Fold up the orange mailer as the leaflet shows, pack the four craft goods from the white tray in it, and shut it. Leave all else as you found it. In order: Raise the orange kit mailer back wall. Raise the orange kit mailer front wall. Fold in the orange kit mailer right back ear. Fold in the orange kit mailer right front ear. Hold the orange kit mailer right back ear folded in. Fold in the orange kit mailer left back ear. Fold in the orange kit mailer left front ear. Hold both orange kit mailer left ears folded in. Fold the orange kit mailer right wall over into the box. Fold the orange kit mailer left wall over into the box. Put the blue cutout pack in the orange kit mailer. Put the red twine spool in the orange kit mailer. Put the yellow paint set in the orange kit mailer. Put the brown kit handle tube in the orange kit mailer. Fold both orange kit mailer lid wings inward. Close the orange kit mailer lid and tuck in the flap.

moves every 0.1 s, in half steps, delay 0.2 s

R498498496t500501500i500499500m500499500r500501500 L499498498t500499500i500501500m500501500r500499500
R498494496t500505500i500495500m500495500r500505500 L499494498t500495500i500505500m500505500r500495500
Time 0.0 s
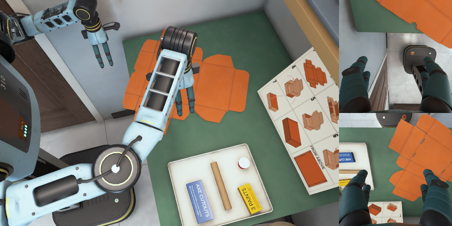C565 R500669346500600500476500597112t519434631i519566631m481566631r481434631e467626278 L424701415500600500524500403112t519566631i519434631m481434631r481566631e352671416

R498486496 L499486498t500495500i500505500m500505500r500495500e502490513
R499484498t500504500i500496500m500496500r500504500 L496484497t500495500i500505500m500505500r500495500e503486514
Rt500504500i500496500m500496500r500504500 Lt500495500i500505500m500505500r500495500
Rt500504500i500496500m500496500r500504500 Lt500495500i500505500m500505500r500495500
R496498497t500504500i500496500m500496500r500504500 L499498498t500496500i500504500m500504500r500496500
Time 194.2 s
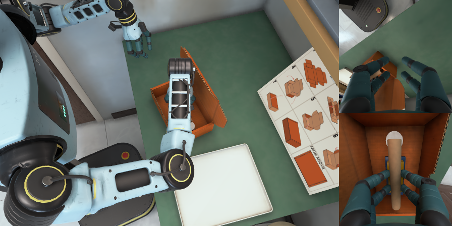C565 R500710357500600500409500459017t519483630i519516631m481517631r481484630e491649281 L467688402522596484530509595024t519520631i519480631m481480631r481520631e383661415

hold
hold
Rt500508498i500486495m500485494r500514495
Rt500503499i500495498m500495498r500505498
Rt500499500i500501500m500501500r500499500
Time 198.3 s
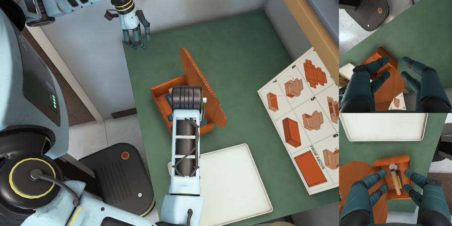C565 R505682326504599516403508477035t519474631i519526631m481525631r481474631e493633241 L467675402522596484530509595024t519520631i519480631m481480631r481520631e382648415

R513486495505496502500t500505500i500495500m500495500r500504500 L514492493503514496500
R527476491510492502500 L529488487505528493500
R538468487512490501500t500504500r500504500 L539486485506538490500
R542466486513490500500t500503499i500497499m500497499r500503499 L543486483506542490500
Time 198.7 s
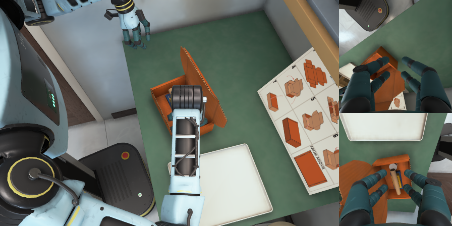C565 R506681326504598517403508477033t519476631i519525631m481525631r481475631e493632241 L467675402522596483531509595024t519520631i519480631m481480631r481520631e383647415

R544464485514490502500t500507498i500491498m500490498r500510498 L543486483505544488500
R542464486514490502500t500501500i500499500m500499500r500501500 L544486485505544488500
R543464487514490502500t500498501i500501501r500499501 L544486485507544487500
R544466489513490500500m500504501 L544486485507542487500
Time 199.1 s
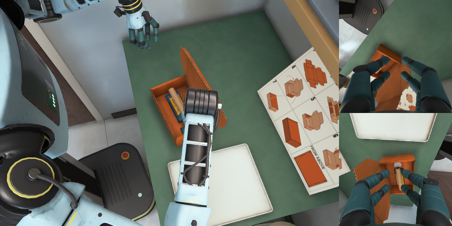C565 R514675324501597525405509471018t519483630i519517630m481517630r481483630e493628236 L475672399523595481555503583024t519520631i519480631m481480631r481520631e392646418

R546470493512492501500 L544486485508542489500
R547474496509492500500 L546486484506542490500
R549480504507494501500 L551486486505542488500
R550486511 L559486493505542488500
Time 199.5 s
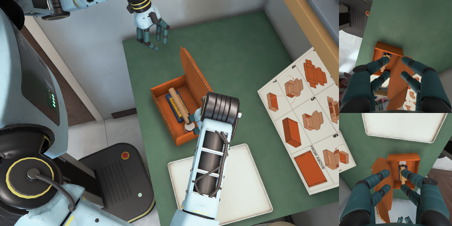C565 R520671323499595532406510467023t519480631i519519631m481519631r481480631e493626234 L482670397524595479572497569024t519520631i519480631m481480631r481520631e398645419

R549492518 L578488508504534491500e573488490
R546496520 L587490521504522494500e582484485
R532498515 L569494521502512495500
L538496512
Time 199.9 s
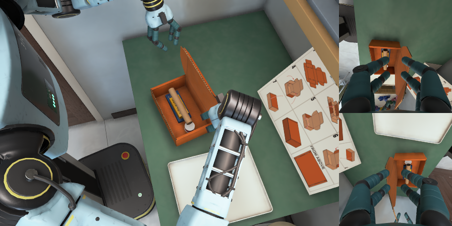C565 R529668324498594535407511465023t519480631i519520631m481520631r481480631e495625237 L492669395524594476586491550024t519520631i519480631m481480631r481520631e408643418

hold
R497496499
hold
hold
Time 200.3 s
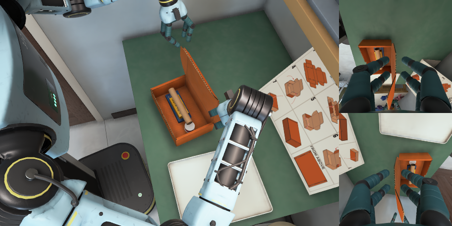C565 R533668326498594535407511465023t519480631i519520631m481520631r481480631e497625240 L501668398524594475589489545024t519520631i519480631m481480631r481520631e415641417

hold
hold
hold
hold
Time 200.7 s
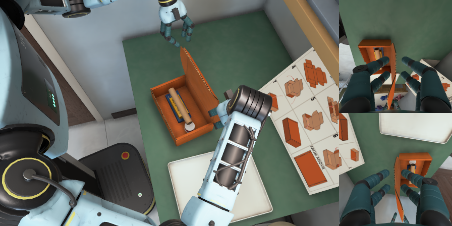C565 R533668326498594535407511465023t519480631i519520631m481520631r481480631e497625240 L501668398525594475589488545024t519520631i519480631m481480631r481520631e415641417

R496498500
hold
hold
hold
R495520507501498497500 L501520493502498499500
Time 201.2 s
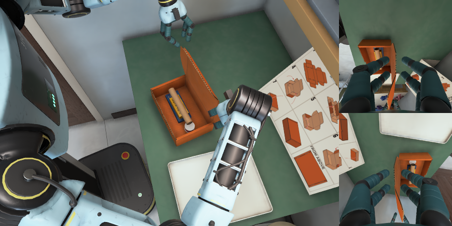C565 R533668326498594535407511465023t519480631i519520631m481520631r481480631e497625240 L501668398525594476589488545024t519520631i519480631m481480631r481520631e415641417

R494540514503496496500 L504540487
R494552519 L507552483
R496552518 L510550484
R497550517 L511548486
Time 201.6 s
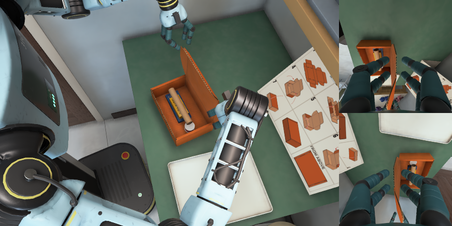C565 R533672327499594535408512464023t519480631i519520631m481520631r481480631e496626241 L502672397525594476588488546024t519520631i519480631m481480631r481520631e415642416

R496546515 L510546488500498500500
R496530511 L507532492
R498516505 L502516495
hold
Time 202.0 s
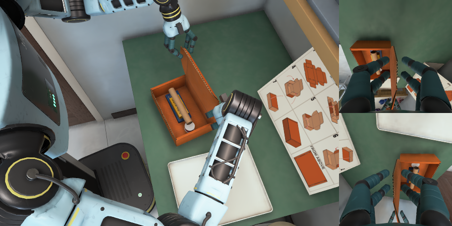C565 R533681331498593536408512463023t519480631i519520631m481520631r481480631e495630244 L504681395525594476588488546024t519520631i519480631m481480631r481520631e415645413

hold
R497498499
hold
hold
Rt500506500i500495500m500496500r500505500 Lt500495500i500505500m500505500r500495500
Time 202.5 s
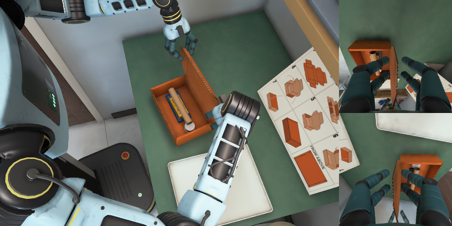C565 R533681331499593536408513463023t519480631i519520631m481520631r481480631e495630245 L504682394525594476588488546024t519520631i519480631m481480631r481520631e415645413

hold
Rt500506500i500495500m500495500r500505500 Lt500495500i500505500m500505500r500495500
Rt500506500i500495500m500496500r500505500 Lt500495500i500505500m500505500r500495500
Rt500506500i500495500m500496500r500505500 Lt500495500i500505500m500505500r500495500
Rt500506500i500495500m500496500r500505500 Lt500495500i500505500m500505500r500495500
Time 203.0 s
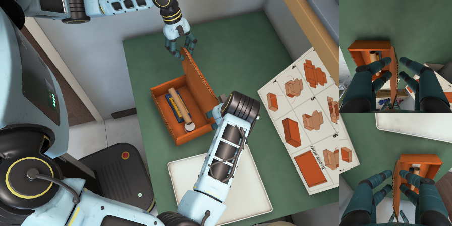C565 R533681331499593536408513463012t519486631i519515631m481515631r481485631e495630245 L504681394525594477588488546014t519515631i519485631m481485631r481515631e415645413

Rt500506499i500495500m500496500r500505500 Lt500495500i500505500m500505500r500495500
Ri500495500m500496500r500505500 Lt500495500i500505500m500505500r500495500
Rt500501500i500499500m500496500r500505500 Lt500495500i500505500m500500499r500495500
Rm500495500r500505500 Lt500499499i500502499m500502499r500498499
